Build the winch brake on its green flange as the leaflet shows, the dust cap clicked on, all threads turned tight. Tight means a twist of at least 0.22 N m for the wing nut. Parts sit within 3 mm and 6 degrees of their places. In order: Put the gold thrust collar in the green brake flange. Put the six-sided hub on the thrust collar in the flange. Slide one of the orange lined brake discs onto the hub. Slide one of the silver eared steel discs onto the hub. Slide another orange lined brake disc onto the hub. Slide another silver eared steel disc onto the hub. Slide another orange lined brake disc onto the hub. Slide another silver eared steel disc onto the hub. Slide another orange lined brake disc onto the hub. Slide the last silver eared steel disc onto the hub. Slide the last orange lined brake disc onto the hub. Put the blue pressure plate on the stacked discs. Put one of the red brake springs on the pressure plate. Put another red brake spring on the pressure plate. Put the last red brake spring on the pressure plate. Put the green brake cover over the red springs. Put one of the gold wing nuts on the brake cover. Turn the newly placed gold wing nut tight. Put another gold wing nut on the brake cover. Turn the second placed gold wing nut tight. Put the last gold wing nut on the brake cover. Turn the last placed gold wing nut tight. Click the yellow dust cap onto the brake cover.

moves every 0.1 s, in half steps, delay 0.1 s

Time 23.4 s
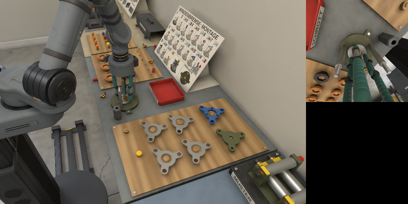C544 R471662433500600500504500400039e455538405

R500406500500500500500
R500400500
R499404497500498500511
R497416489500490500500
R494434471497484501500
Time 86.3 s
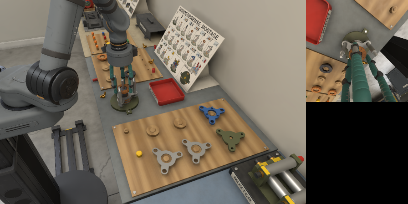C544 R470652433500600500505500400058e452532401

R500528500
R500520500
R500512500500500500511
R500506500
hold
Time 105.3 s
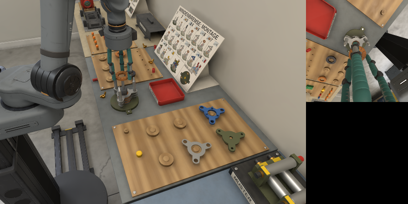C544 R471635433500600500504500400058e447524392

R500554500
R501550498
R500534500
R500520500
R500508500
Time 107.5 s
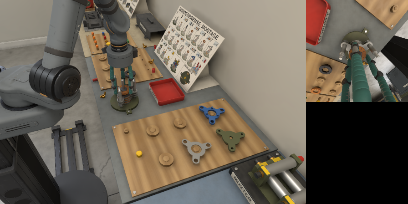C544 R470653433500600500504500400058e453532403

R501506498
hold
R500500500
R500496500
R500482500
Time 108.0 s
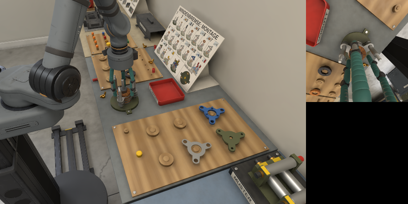C544 R471655433500600500504500400069e453533404

R498464499
R500446500
R500436500
R499432502
R503436499500500500511
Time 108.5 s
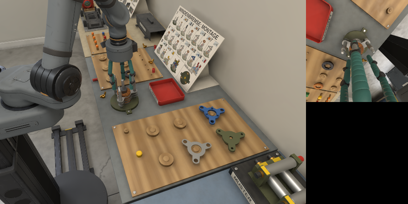C544 R470644433500600500504500400069e450527397

R521450479
R542466459
R559484443
R567498433
R569508431
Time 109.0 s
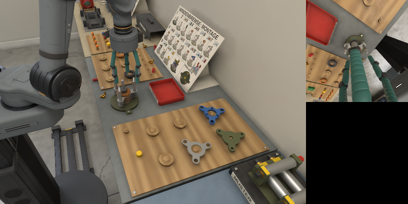C544 R478632425500600501504501400080e448524387

R570512429
R571516432
R569518431e537520474
R569518431e538522472
R567520431
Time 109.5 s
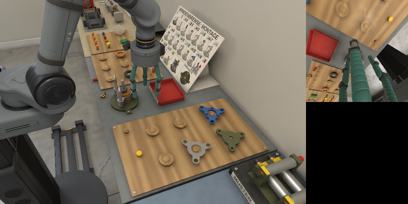C544 R497636406499600501504501400080e457527380

R569522433
R570522436
R569524433
R567526433
R569528433
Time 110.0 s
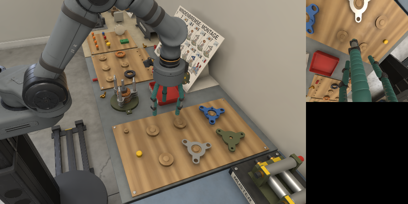C544 R516642388499600500504500400080e470534373

R568530435
R568532435
R566534437
R559532445
R547530456
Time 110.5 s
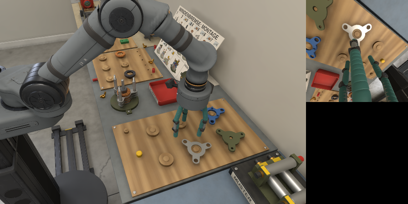C544 R534650370499600500504500400080e484545365

R535522469
R523516480
R511508491
hold
hold
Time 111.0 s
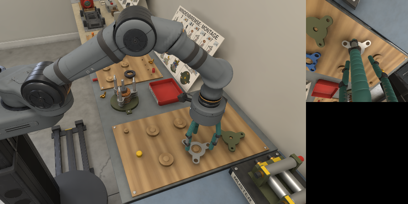C544 R542656361500600500504500400080e491553362

hold
hold
R500516500
R500532500
R500540500500502500500
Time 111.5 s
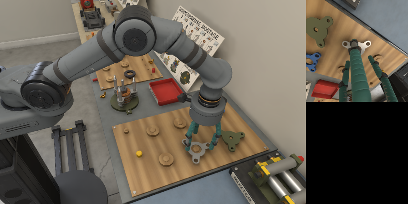C544 R542657361500600500504500400080e491553362

R500538500
R500530500
R502518501
hold
hold
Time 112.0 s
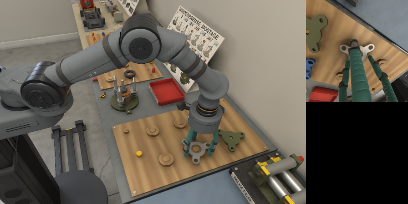C544 R542666361500600500503500400080e493558362

R500500500500500500474
hold
hold
hold
hold
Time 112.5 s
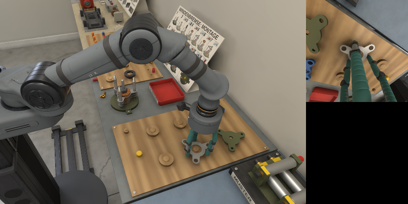C544 R542666362500600500503500400065e493558362

hold
hold
hold
hold
hold
R500482500
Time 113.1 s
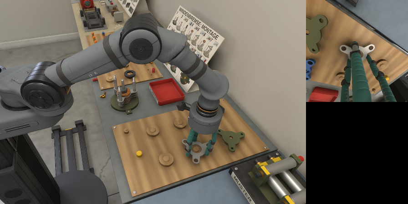C544 R542666362500600500503500400063e494558362

R497464501
R480456517
R462456534e463460512
R446454552
R437454560
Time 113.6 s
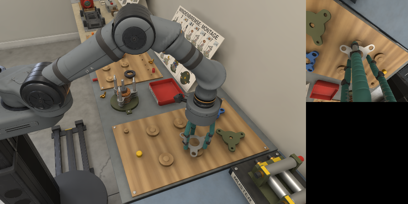C544 R538658365501600500503500400063e488551363

R434456565
R433458567
R431460569
R431460569
R431462569
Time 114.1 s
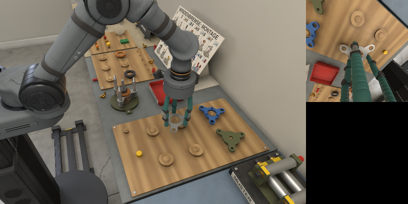C544 R521646383501600500503500400063e473537371

R431466569
R430466571
R431468569
R431470569
R430472571
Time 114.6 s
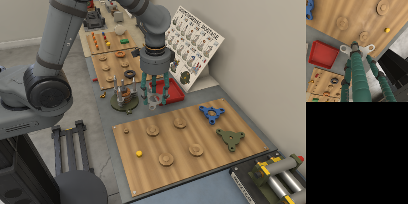C544 R502636401501600500503500400063e459528378

R430474571
R430478572
R428484572
R430490571
R436504564
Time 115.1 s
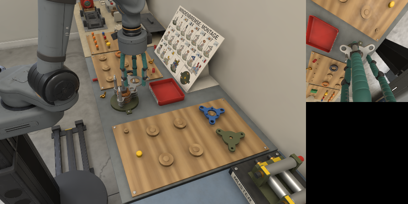C544 R483630421501600500503500400063e448524384

R446518554
R464528535
R484532518
R494526505
R500516500
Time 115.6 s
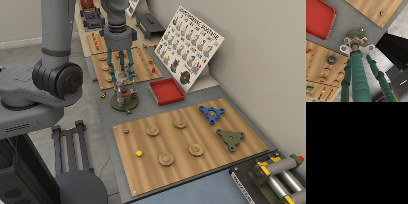C544 R471635433500600500503500400063e447524393

hold
hold
R500500500
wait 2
R500502500
R500504500
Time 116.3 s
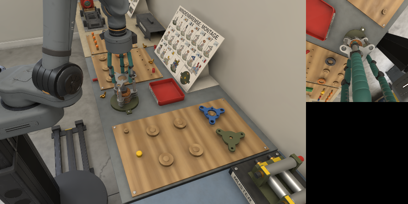C544 R470637433500600500503500400063e448525394

R501508498e503508499
R501508498
R498508499
R499510502
R499510502
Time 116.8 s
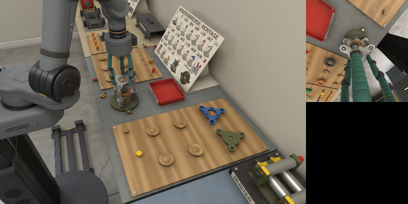C544 R470639433500600501503500400063e448526394

R500510500
R501508498
R501508498
R500510500
R499510502
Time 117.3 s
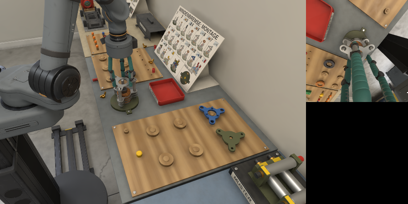C544 R471642433500600500503500400063e449527396

R500510500
R500508500
R500504500
hold
hold
R500514500
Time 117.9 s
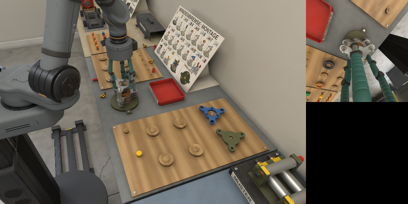C544 R470644433500600500503500400063e450528397

R500530500
R500540500
R500538500
R500528500
R500516500500500500510
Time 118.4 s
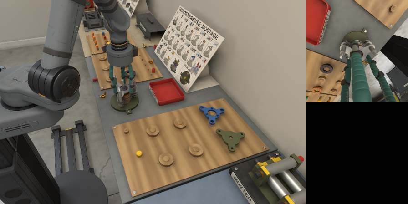C544 R470652433500600500503500400063e452531401

R500506500
hold
hold
R499498497
R500484500
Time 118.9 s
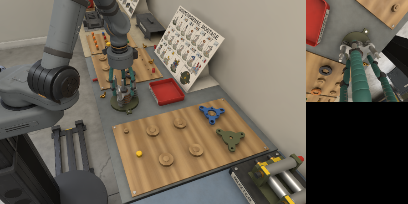C544 R471654433500600500503500400074e453532403

R500466500
R500448500
R500438500
R500434500
R498438506498500499503
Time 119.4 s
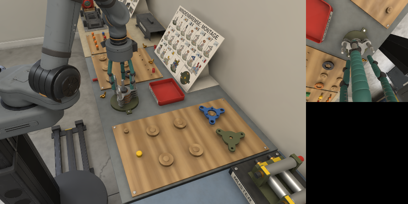C544 R470644433500600501503501400073e450528397

R496450532
R491466564
R489486591
R487500605
R486510607
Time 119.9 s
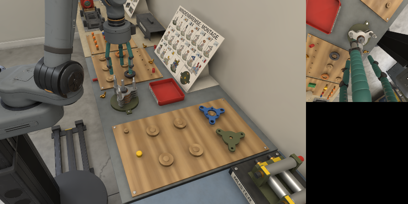C544 R469632445500600500503500400076e447526400

R486514607
R485516604502502501500
R487518605
R487522605
R487524605
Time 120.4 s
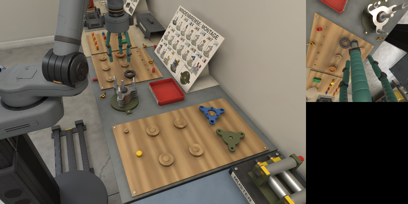C544 R465636473499600499502499400076e449534425

R487524605503502499500e496550580
R487526603
R487530603
R487532603
R487534603
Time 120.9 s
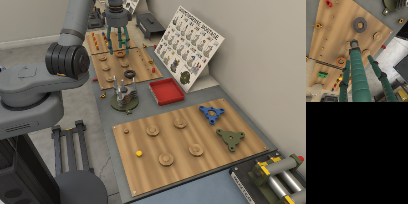C544 R461643501499600499501499400076e448547449

R488536599503500499500
R490536587
R492532573
R494526553503502499500
R498518535
